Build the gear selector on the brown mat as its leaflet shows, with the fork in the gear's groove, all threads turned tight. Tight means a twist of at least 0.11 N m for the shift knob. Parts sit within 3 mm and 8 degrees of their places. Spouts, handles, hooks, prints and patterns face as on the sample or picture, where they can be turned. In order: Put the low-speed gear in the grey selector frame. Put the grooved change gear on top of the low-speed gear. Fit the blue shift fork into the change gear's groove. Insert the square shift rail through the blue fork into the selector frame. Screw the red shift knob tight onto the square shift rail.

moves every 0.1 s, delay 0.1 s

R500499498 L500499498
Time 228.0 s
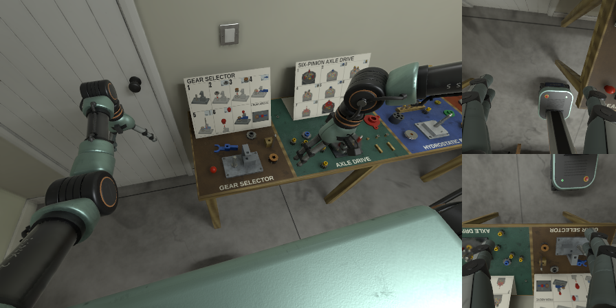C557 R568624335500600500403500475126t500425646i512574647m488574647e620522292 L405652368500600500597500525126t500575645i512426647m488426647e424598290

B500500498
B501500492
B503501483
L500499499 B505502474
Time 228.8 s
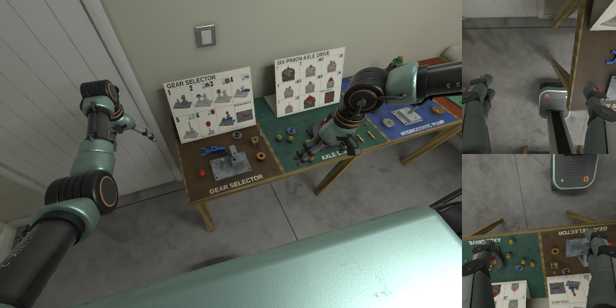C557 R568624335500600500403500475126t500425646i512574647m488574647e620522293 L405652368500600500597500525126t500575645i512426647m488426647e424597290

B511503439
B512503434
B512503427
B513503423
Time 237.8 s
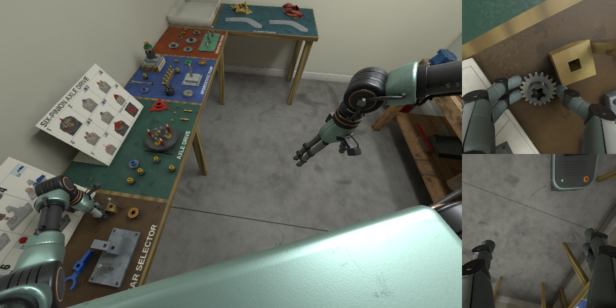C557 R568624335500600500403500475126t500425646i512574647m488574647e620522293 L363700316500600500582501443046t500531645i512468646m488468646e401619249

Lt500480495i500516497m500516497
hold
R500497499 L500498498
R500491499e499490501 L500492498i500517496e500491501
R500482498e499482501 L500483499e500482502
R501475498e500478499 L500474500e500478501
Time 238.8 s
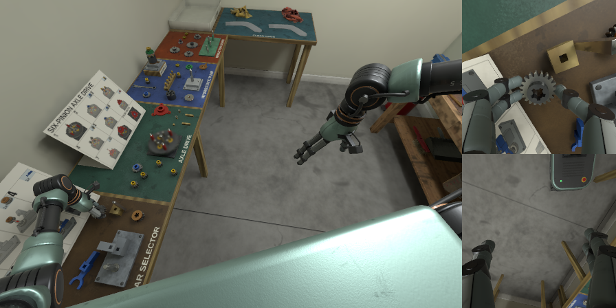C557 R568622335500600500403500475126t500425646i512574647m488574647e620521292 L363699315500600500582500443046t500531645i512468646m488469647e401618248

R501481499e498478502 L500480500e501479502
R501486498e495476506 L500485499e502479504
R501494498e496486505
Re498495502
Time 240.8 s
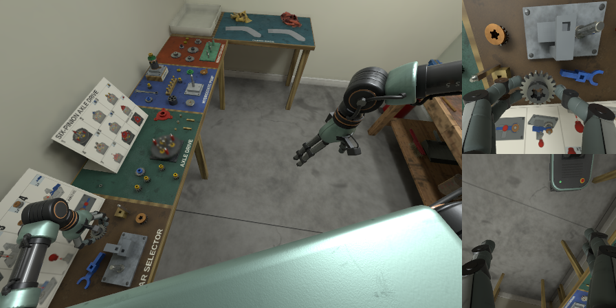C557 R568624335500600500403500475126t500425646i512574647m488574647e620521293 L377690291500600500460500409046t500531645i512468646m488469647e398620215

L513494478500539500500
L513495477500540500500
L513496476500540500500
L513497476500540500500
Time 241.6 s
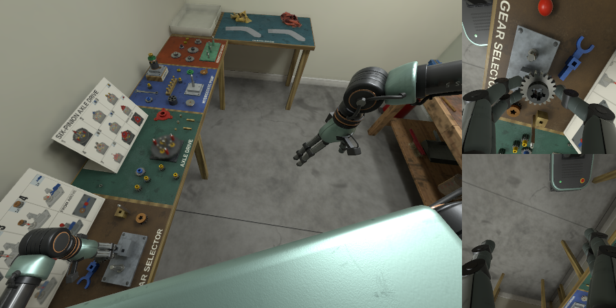C556 R568624335500600500403500475126t500425646i512574647m488574647e619521293 L388689272500600500400500502046t500531645i512468646m488469647e395611195

L512514479500529500500
L508516486500517500500
L504514493500507500500
L501508498
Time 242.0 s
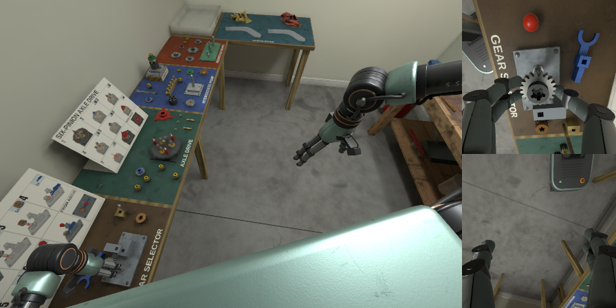C556 R568624335500600500403500475126t500425646i512574647m488574647e619521294 L392695266500600500405500530046t500531645i512468646m488469647e399612191

hold
hold
hold
hold
L500500498500501500500
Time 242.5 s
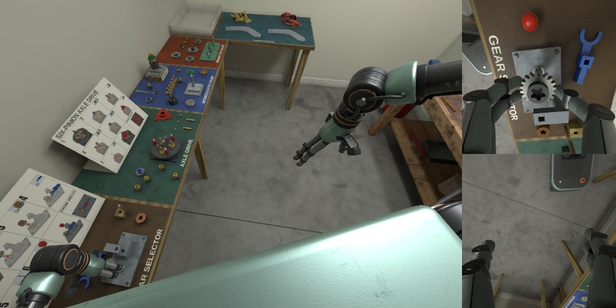C556 R568624335500600500403500475126t500425646i512574647m488574647e619521293 L392696266500600500405500530046t500531645i512468646m488469647e400612191

L500501498
L500502498501501500500
L500503499501501499500
L500504499
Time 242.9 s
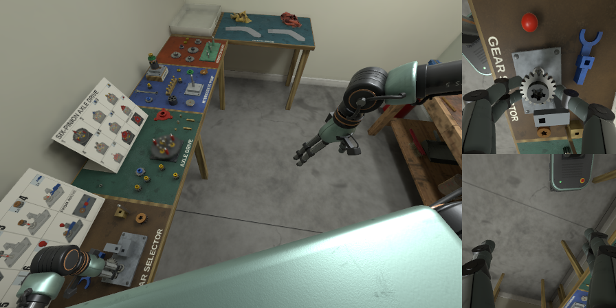C556 R568624335500600500403500475126t500425646i512574647m488574647e619521294 L392697266500600501405500532046t500531645i512468646m488469647e400612191

L500504499
L500504499
L500504499
L500504499
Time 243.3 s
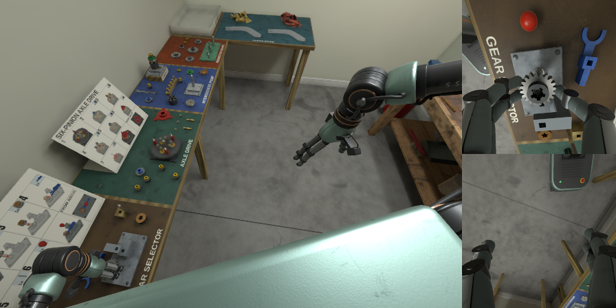C556 R568624335500600500403500475126t500425646i512574647m488574647e619521294 L392699266501600501405501532046t500531645i512468646m488469647e402614191

L500504499
L500502499
hold
hold
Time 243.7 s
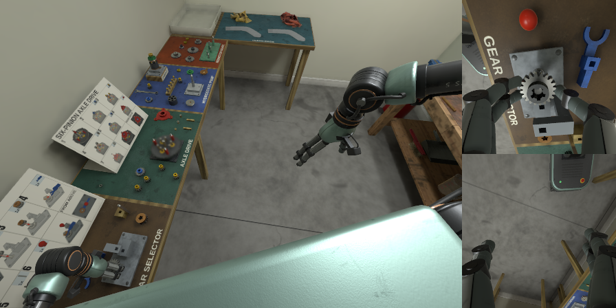C556 R568624335500600500403500475126t500425646i512574647m488574647e619521294 L392701266501600501405501532046t500531645i512468646m488469647e403615192

L500505499
L500513499
L500522499
L500527499
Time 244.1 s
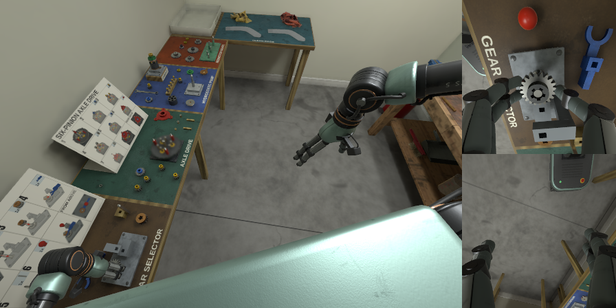C556 R568624335500600500403500475126t500425646i512574647m488574647e619521294 L392705266501600501405501532046t500531645i512468646m488469647e406618193

L500523499
L500515499t500485496i500512497m500512497
L500508499t500495499i500504499m500504499
L500502499t500501500i500499500m500499500
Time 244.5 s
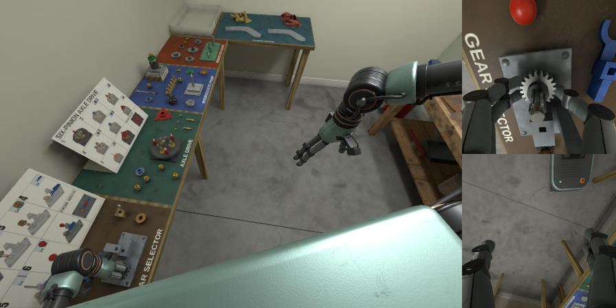C556 R568624335500600500403500475126t500425646i512574647m488574647e619521293 L392714265501600500405501532046t500531645i512468646m488468647e410621196

Lt500502500i500498500m500498500
Lt500503500i500497500m500497500
Lt500504500i500496500m500496500
L500500499t500505500m500496500
hold
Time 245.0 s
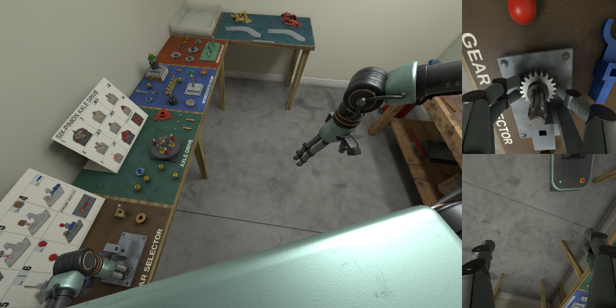C556 R568624335500600500403500475126t500425646i512574647m488574647e619521294 L392715266501600501405501532055t500536645i512464646m488464647e410621196

L500498499t500502500
L500493499
L500486500
L500474501500496500500
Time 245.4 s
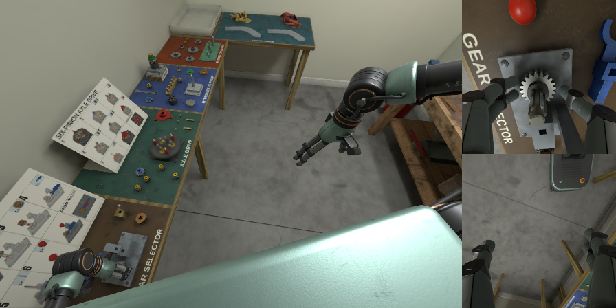C556 R568624335500600500403500475126t500425646i512574647m488574647e619521294 L392713265501600501405501532059t500539645i512463646m488463647e409620195

L500462503500490500500t500496500i500504500m500504500
L502453510500480500500t500497500i500502500m500502500
L504449520500470500500t500490498i500507499m500507499
L507460533499466500500t500498500i500502500m500502500
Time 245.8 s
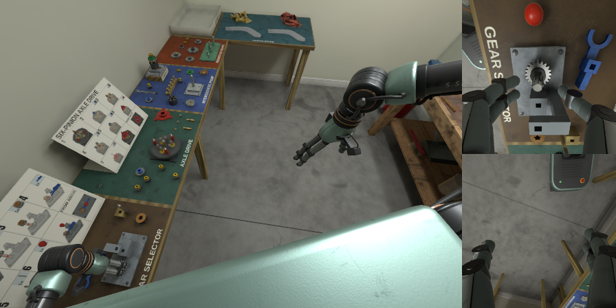C556 R568624335500600500403500475126t500425646i512574647m488574647e619521294 L392696269500600501401500511054t500536645i512465646m488465647e401614194

L509474546499464500500t500491499i500507499m500507499
L510494553500464500500t500502501i500500501m500500501
L511509556500464500500
L512519555500463500500
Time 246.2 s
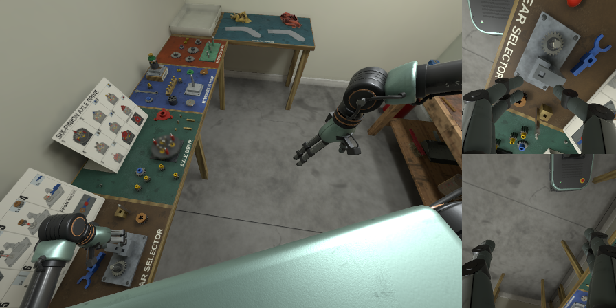C556 R568624335500600500403500475126t500425646i512574647m488574647e619521294 L396688289500600501409500459044t500531645i512469646m488469646e412627214

L511524552500465500500i500499500m500499500
L508527541500472500500
L506528530501481501500
L503523515501490501500
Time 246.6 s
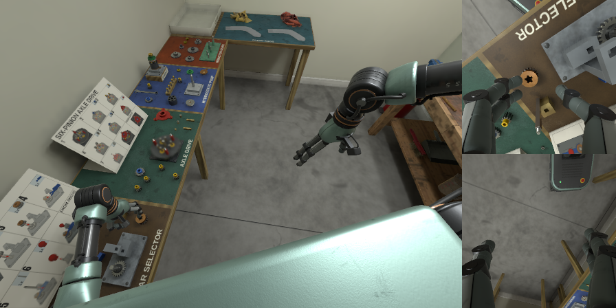C557 R568624335500600500403500475126t500425646i512574647m488574647e619521293 L400699309500600499437500423049t500533645i512468647m488467647e423631235

L501515505
L499508500
hold
hold
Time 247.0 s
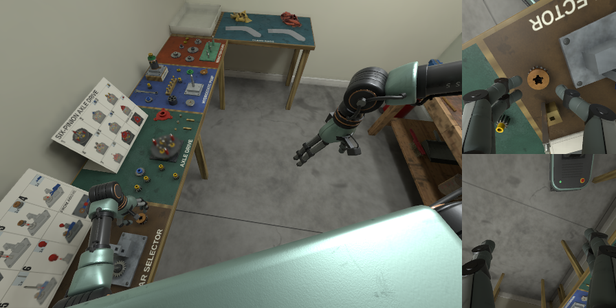C557 R568624335500600500403500475126t500425646i512574647m488574647e620522293 L401705312500600500441500419049t500533645i512468647m488467647e424630238

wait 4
L499499499
hold
hold
hold
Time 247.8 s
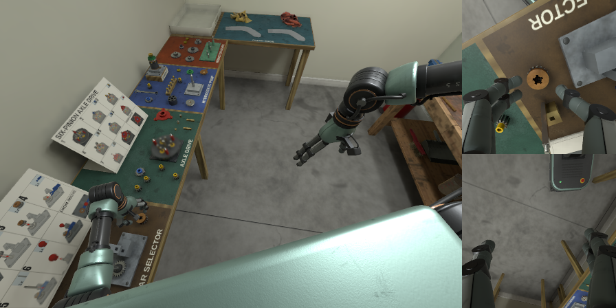C557 R568624335500600500403500475126t500425646i512574647m488574647e619521293 L401705312500600500441500419049t500533645i512468647m488467647e424630238

L499504499
L499509499
L500517499
L500521499t500496500i500504500m500504500
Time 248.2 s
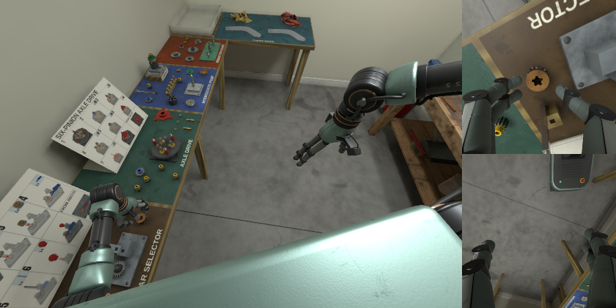C557 R568624335500600500403500475126t500425646i512574647m488574647e619521293 L400709312500600500441500419049t500533645i512468647m488467647e424630239

L500518500500500499500t500489500i500511500m500512500
L500512500t500495499i500504499m500504499
L500506499t500498500i500502500m500502500
Lt500495499i500503499m500504499
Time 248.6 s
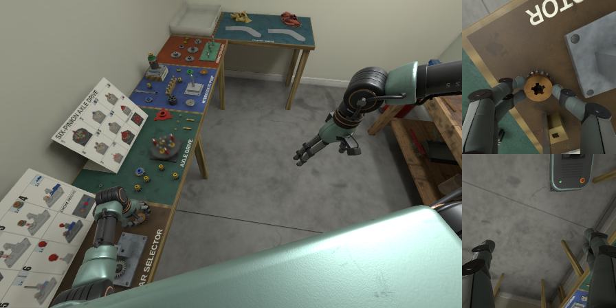C557 R568624335500600500403500475126t500425646i512574647m488574647e619521293 L400715312501600500441500419037t500528645i512473646m488473647e424630241

Lt500487497i500510498m500510498
Lt500481494i500515496m500516496
Lt500481493i500515496m500516495
Lt500481493i500515496m500516495
hold
L499493499t500481493
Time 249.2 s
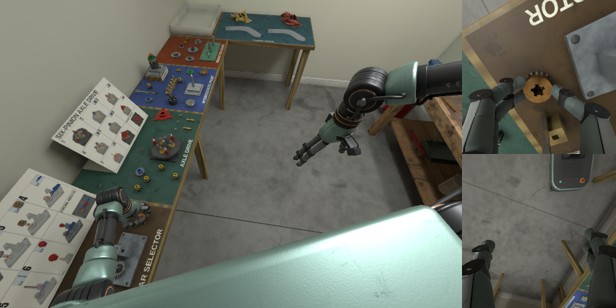C557 R568624335500600500403500475126t500425646i512574647m488574647e620521293 L400715312500600500441500419033t500525645i512475646m488475646e424630241

L499484498500498500500
L499471495500491500500
L498461490500483500500
L497458484500472500500
